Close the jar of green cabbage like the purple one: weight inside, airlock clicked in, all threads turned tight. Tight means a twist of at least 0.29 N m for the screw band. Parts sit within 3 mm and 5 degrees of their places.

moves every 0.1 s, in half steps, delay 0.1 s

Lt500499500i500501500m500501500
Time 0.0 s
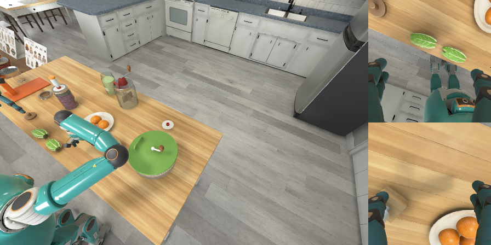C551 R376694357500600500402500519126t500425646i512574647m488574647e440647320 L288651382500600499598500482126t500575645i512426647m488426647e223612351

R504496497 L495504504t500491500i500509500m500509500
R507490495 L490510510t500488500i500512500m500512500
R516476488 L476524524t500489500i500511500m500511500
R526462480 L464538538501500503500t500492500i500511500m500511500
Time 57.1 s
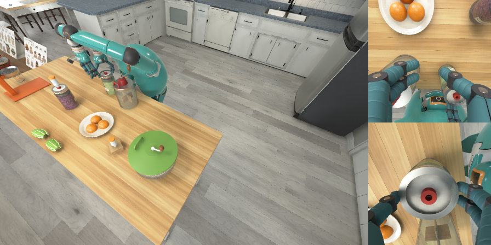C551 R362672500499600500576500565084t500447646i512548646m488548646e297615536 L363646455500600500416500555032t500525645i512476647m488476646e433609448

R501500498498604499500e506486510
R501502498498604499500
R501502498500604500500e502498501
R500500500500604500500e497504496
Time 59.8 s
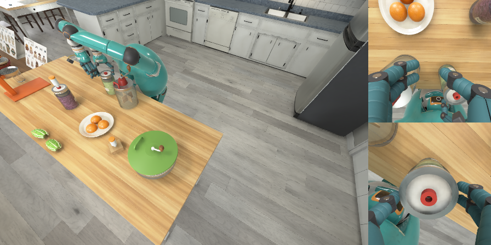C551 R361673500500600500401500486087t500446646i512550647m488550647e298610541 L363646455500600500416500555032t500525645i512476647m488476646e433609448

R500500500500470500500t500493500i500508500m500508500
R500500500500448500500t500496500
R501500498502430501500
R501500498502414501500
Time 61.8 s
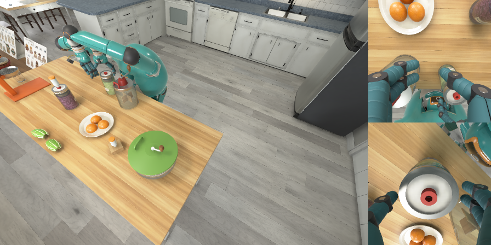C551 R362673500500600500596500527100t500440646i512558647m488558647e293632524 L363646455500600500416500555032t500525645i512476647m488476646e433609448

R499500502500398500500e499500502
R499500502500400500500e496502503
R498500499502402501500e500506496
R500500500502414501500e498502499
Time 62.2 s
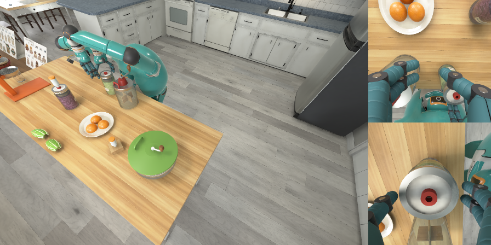C551 R362673501499600499551501586100t500440646i512558647m488558647e293632525 L363646455500600500416500555032t500525645i512476647m488476646e433609448

R500500500500434500500e498498504
R500500500500464500500
R500500500500488500500
R500500500500498500500
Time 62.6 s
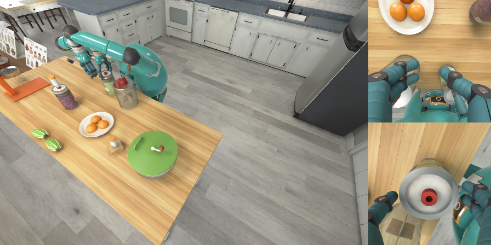C551 R362673500500600500514500599100t500440646i512558647m488558647e293632525 L363646455500600500416500555032t500525645i512476647m488476646e433609448

hold
Rt500505500i500496500m500496500
Rt500506500i500495500m500495500
Ri500495500m500495500
Ri500495500m500495500
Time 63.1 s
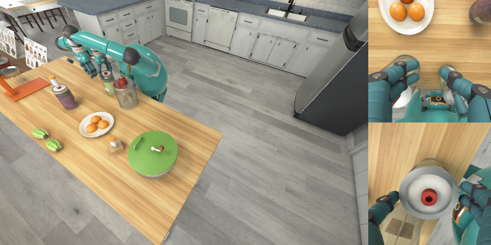C551 R362673501500600500513500599092t500445646i512554647m488554647e293633524 L363646455500600500416500555032t500525645i512476647m488476646e433609448

Ri500495500m500495500
Rt500502500i500495500m500495500
Rt500503500i500495500m500495500
Rt500502500i500495500m500495500
Ri500498500m500498500
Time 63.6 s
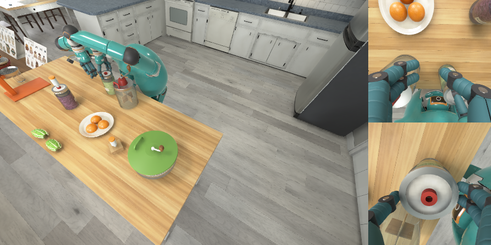C551 R362673501500600500514500599085t500446645i512548647m488549646e293633524 L363646455500600500416500555032t500525645i512476647m488476646e433609448

Rt500504500i500498500m500497500
Rt500506500i500496500m500496500
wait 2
R500500500500514500500m500495500
R500500500500530500500e502484510
R500500500500548500500
R500500500500564500500
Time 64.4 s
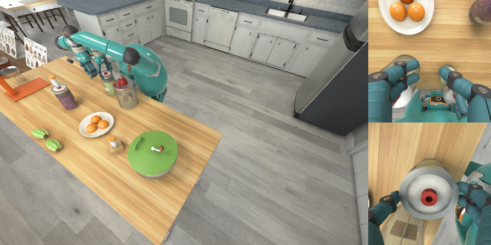C551 R362673500500600500524500597084t500447645i512548646m488548646e293631525 L363646455500600500416500555032t500525645i512476647m488476646e433609448

R501500498498580499500
R501500498498590499500e504468522
R503500499500594500500
R501500498500596500500
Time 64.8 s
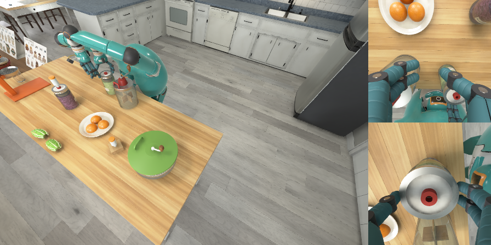C551 R362673500499600500572501569084t500447645i512549646m488548646e294626529 L363646455500600500416500555032t500525645i512476647m488476646e433609448

R501500498498596499500e507470522
R501500498498596499500
R501500498498594499500e509470521
R501500498500594500500
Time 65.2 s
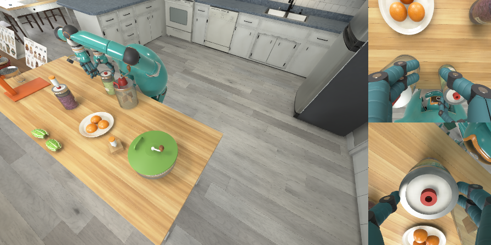C551 R362673500499600500600501505084t500447645i512548646m488548646e295619533 L363646455500600500416500555032t500525645i512476647m488476646e433609448

R501500498500594500500e509470521
R499500497498596499500
R498500499498596499500
R498502499498596499500
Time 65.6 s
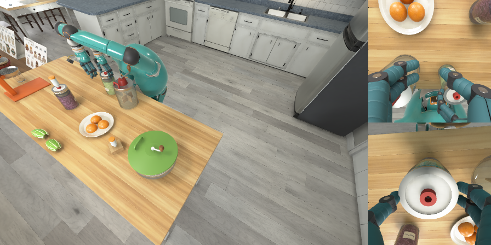C551 R362673500499600500579501439084t500447645i512548646m488548646e298613537 L363646455500600500416500555032t500525645i512476647m488476646e433609448

R498502499500596500500e504490509
R498500499500594500500e499500502
R498500499498594499500e497502501
R498500499498596499500e496504500
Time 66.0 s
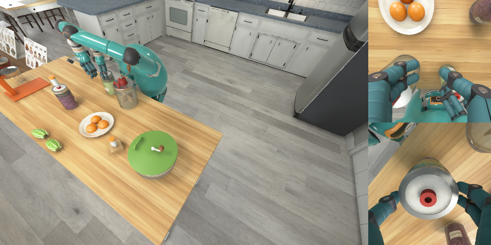C551 R362674500499600500521500402084t500447645i512548646m488548646e299611539 L363646455500600500416500555032t500525645i512476647m488476646e433609448

R498502499498596499500
R500502500498592499500e499500502
R500500500498580499500
R500502500500564500500
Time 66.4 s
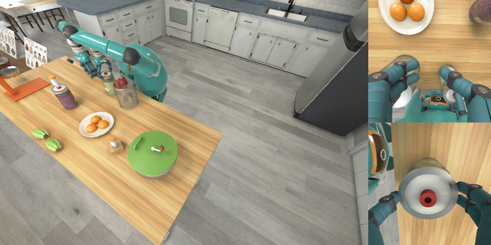C551 R361674500500600500453500412084t500447645i512548646m488548646e298611540 L363646455500600500416500555032t500525645i512476647m488476646e433609448

R500502500500548500500e498502499
R498504499500536500500e493514492
R498504499500520500500
hold
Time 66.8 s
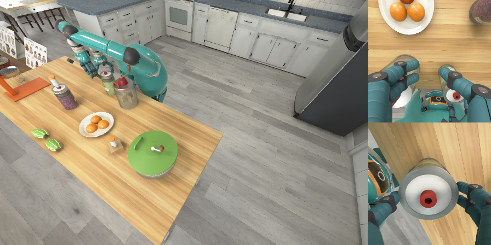C551 R361674500500600500423500436084t500447645i512548646m488548646e298612540 L363646455500600500416500555032t500525645i512476647m488476646e433609448

hold
hold
R500512500t500508501i500495500m500495500
R500520500499500502500t500518500i500488500m500488500
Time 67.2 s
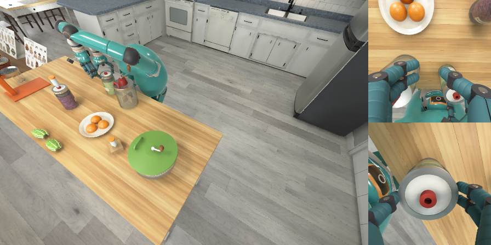C551 R361674500500600500421500439084t500447645i512548646m488548646e298612539 L363646455500600500416500555032t500525645i512476647m488476646e433609448

R498522499500510500500t500528498i500480499m500480499
R498520499500520500500t500532496i500477498m500477498
R498520499500536500500t500533496i500476498m500475498
R497518501500550500500
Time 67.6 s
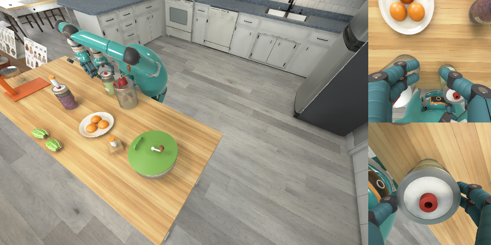C551 R361676500500600499415499448081t500448645i512547646m488547646e298612539 L363646456500600500416500555032t500525645i512476647m488476646e433609448

R497518501502556501500
R497518501502550501500
R498518499502530501500
R498518499502512501500
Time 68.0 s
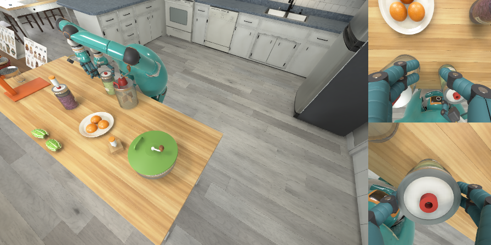C551 R361676500499600499402499482081t500449645i512547646m488547646e299609541 L363646455500600500416500555032t500525645i512476647m488476646e433609448

hold
hold
R498514499501498498500t500524498i500481499m500481499 L504504488t500504500i500496499m500496500
R497510501501494498500t500508500i500494500m500493500 L509508478t500508500i500493499m500492500
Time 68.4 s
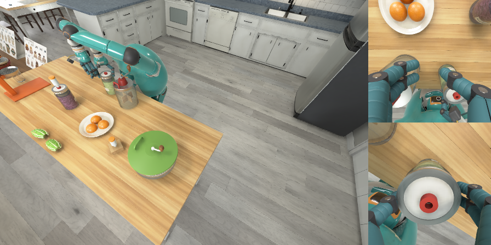C551 R361676500499600499401499483081t500449645i512547646m488547646e299609541 L363646455500600500416500555032t500525645i512476647m488476646e433609448

R498504499t500499500i500501500m500501500 L518518457i500493500
R500498500t500498500i500502500m500502500e498504495 L527524440
R500490500t500498500i500503500m500503500e494508494 L538530425
R500484500t500497500i500504500m500504500e496506495 L543536414
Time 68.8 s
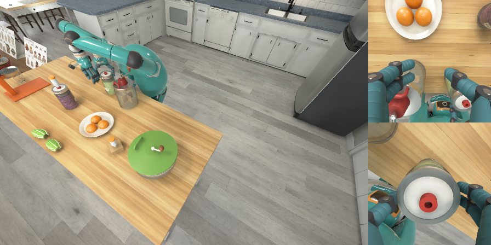C551 R361676500500600500402500481086t500446645i512549646m488549646e299610541 L368650445500600500416500555047t500532645i512469647m488469646e438612444

R500480500t500495500i500507500m500507500e498502499 L544540408
R500476500t500497500 L544538408
R500468500t500500501m500503500 L544538408
R496458503i500501500e500498504 L544538408
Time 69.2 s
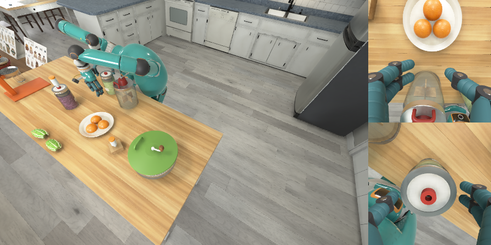C551 R361671500500600500402500481096t500442645i512555646m488555646e298610541 L378658426500600500416500555047t500533645i512469647m488468646e447619438

R486452509e491506509 L544538408
R472450515e483506523 L544540408
R445460527 L544540408
R422472540 L543538410
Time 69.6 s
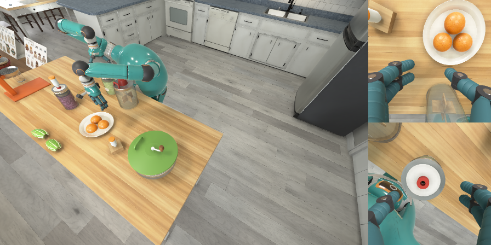C551 R357661502500600499402500481095t500443646i512555646m488555646e296611544 L388667406500600500416500555047t500533645i512469647m488468646e454625435

R411486548 L543538410
R409494547 L543538410500500500500e498518492
R409500547 L543540410e489518492
R409502547 L542538412e480528487
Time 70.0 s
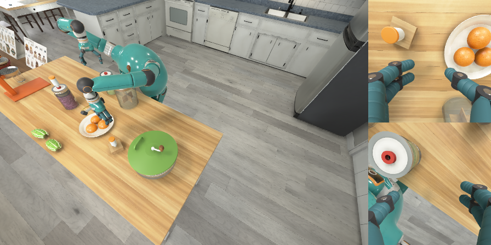C551 R337658512500600499402500481095t500443646i512555646m488555646e286617560 L398675386500600501416499555047t500533645i512469647m488468646e455631432

R411504548 L538536420e475530487
R413506544502500501500e487532584 L533530434e473524490
R425506539 L523520453
R437506534 L515512472
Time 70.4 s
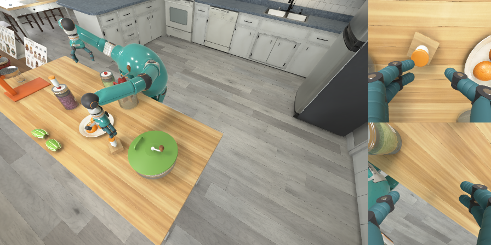C551 R318659521500600500402500481095t500443646i512555646m488555646e281625579 L406682370500600500416500555047t500533645i512469647m488468646e450636430

R457504522 L507506488
R475502514
R490500506
hold
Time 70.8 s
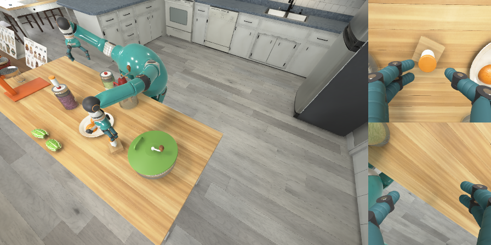C551 R310659526500600500402500481095t500443646i512555646m488555646e280630588 L407683368500600500417500555047t500533645i512469647m488468646e447638429

hold
L499510497
L500522496
L499534497
L499540497
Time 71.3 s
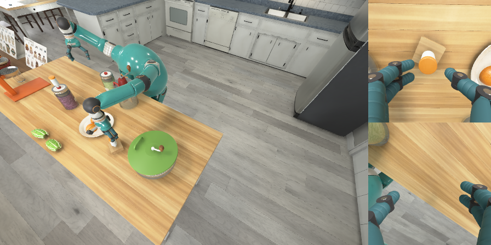C551 R310659526500600500402500481095t500443646i512555646m488555646e280630588 L407685367500600500417500555047t500533645i512469647m488468646e448639429

R500500500 L500536500
L500528500
L500514500
hold
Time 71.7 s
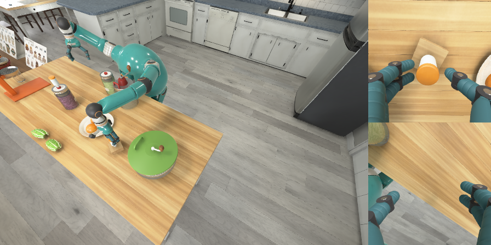C551 R310659526500600500402500481095t500443646i512555646m488555646e280630588 L407693367500600500417500555047t500533645i512469647m488468646e450642428

hold
Lt500496500i500504500m500504500
Lt500495500i500505500m500505500
L503502499t500495500i500505500
Lt500495500i500505500m500504500
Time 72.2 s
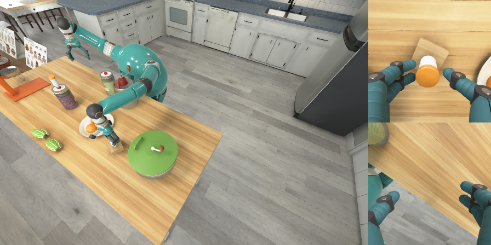C551 R310659526500600500402500481095t500443646i512555646m488555646e280630588 L407693367500600500417500555040t500529645i512472647m488472646e450642428

Lt500495500i500505500m500504500
Lt500495500i500505500m500504500
Lt500495500i500505500m500504500
Lt500495500i500505500m500504500
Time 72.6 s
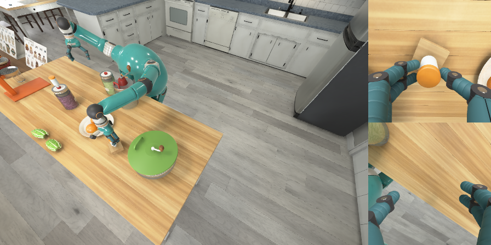C551 R310659526500600500402500481095t500443646i512555646m488555646e280630588 L408694367500600500417500555029t500523645i512478647m488476646e450642428

Lt500495500i500505500m500504500
Lt500501500i500500499m500504500
Lt500496498i500504498m500502499
Lt500491497i500507498m500504499
Lt500489496i500507498m500505498
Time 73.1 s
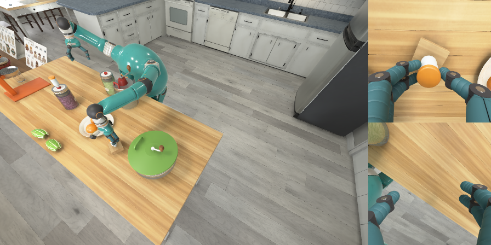C551 R310659526500600500402500481095t500443646i512555646m488555646e280630588 L408693367500600500416500555026t500522646i512479646m488479647e450642428

Lt500492498i500506499m500504499
Lm500505499
Lt500493498
hold
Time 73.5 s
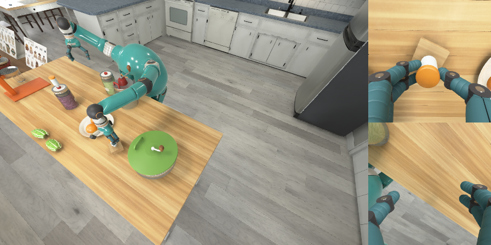C551 R310659526500600500402500481095t500443646i512555646m488555646e280630588 L408694367500600500417500555025t500520645i512480647m488478646e450642428

L500498500
L500488500
L499476502
L496460503
L491448504
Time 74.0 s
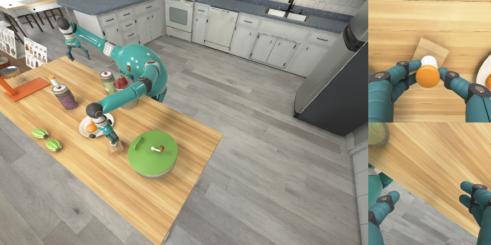C551 R310659526500600500402500481095t500443646i512555646m488555646e280630588 L408691367500600500417500555025t500520645i512480647m488478647e450641428

L468438517
L448434534
L439432551
L438436566
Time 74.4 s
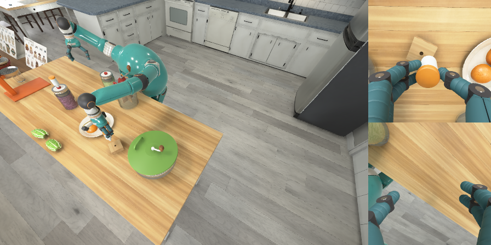C551 R310659526500600500402500481095t500443646i512555646m488555646e280630588 L401678371500600500416500555025t500520645i512480647m488478647e444636430

R500500500 L441444577
L447450583e501462516
L450454589
L451458592
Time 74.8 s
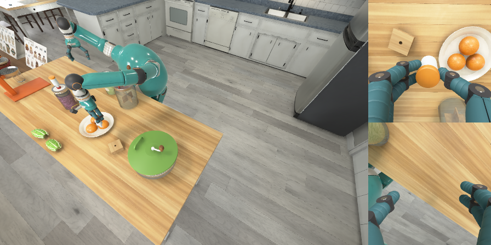C551 R310659526500600500402500481095t500443646i512555646m488555646e280630588 L388666386500600499416500555025t500520645i512480647m488478647e442628433

L454462596
L456466596
L458468600
L462470602e489468521
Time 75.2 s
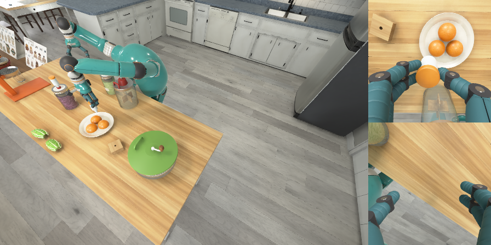C551 R310659526500600500402500481095t500443646i512555646m488555646e280630588 L378658407500600499416500555025t500520645i512480647m488478647e442622437

L464472603
L465474604
L467476605
L469480606
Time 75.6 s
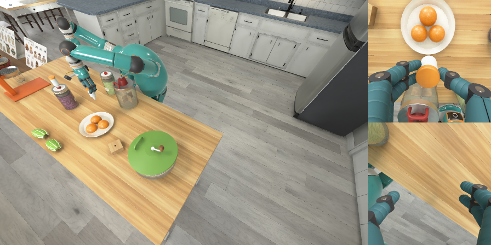C551 R310659526500600500402500481095t500443646i512555646m488555646e280630588 L369651429500600500416500555024t500520645i512480647m488478647e439616441

L471482607
L473482610
L478484610e473470533
L480486610i500507498m500506498e473468538
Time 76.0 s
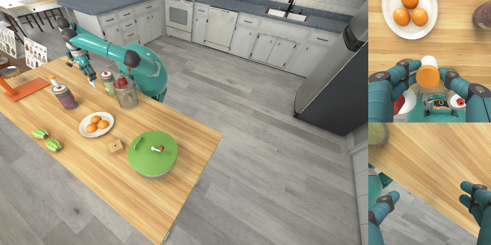C551 R310659526500600500402500481095t500443646i512555646m488555646e280630588 L362647452500600500416500555024t500520645i512480647m488478647e433611446

L483490609
L488492612
L496496611
L503500610
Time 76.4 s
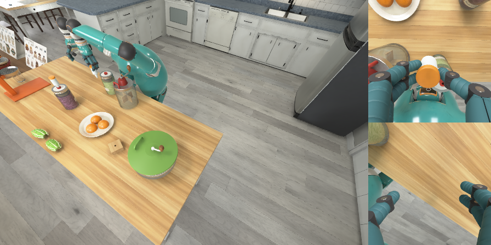C551 R310659526500600500402500481095t500443646i512555646m488555646e280630588 L358645476500600500416500555024t500520645i512480647m488479646e427604454

L512504597e481488524
L520508578e486494513
L519510553e492500502
L518508530e496504498
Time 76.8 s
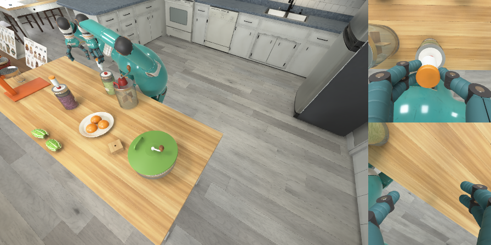C551 R310659526500600500402500481095t500443646i512555646m488555646e280630588 L360646497500600500416500555024t500520645i512480647m488479646e423601460

L510504512e497504496
hold
hold
L500502500
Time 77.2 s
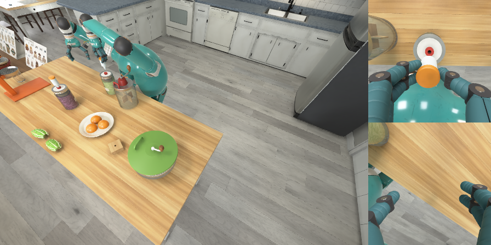C551 R310659526500600500402500481095t500443646i512555646m488555646e280630588 L363646501500600500416500555024t500520645i512480647m488479646e422602460

hold
L499504497
L497508496498500499500
L495510497
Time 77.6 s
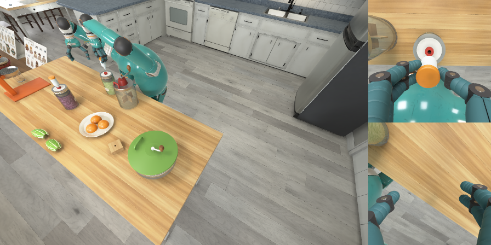C551 R310659526500600500402500481095t500443646i512555646m488555646e280630588 L363647501500600500416500555024t500520645i512480647m488479646e422602459

L496510498
L497510496
L497510496497500501500
L496512498
